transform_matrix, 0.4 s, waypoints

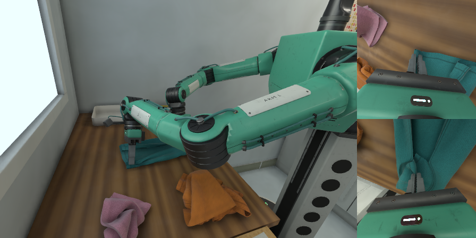R 509 40 817, -24 16 -96, 78 -55 -29, 3. L 674 226 803, -11 42 -90, 52 -75 -41, 5. Base. Camera 439 717 1227, 13 -90 -41, -98 -17 8
right matrix: 0.574 0.781 -0.245 0.509 0.818 -0.551 0.164 0.040 -0.007 -0.295 -0.956 0.817; gripper: 0.003
left matrix: 0.848 0.519 -0.110 0.674 0.513 -0.751 0.416 0.226 0.133 -0.409 -0.903 0.803; gripper: 0.005
base: 0.000 0.000 0.000

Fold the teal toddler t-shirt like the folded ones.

right matrix: 0.553 0.793 -0.257 0.510 0.833 -0.529 0.162 0.038 -0.007 -0.304 -0.953 0.813; gripper: 0.001
left matrix: 0.848 0.517 -0.114 0.674 0.512 -0.747 0.423 0.226 0.133 -0.417 -0.899 0.802; gripper: 0.007
